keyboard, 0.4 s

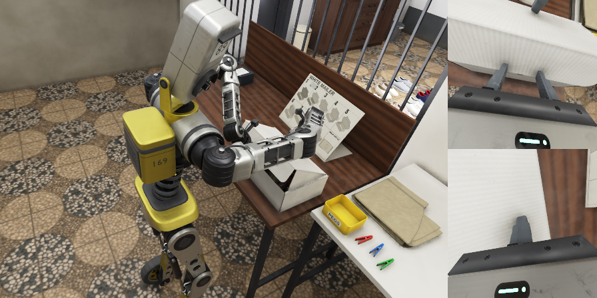R 378 872 1087, -15 95 27, 87 0 49, 0. L 212 860 1002, 58 74 33, 50 0 -87, 60. Base. Camera 1824, 5 64 76, 100 -8 0

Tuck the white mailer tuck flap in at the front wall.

R> a1 f2 s1 L> d6 f12 w4 i4 l6
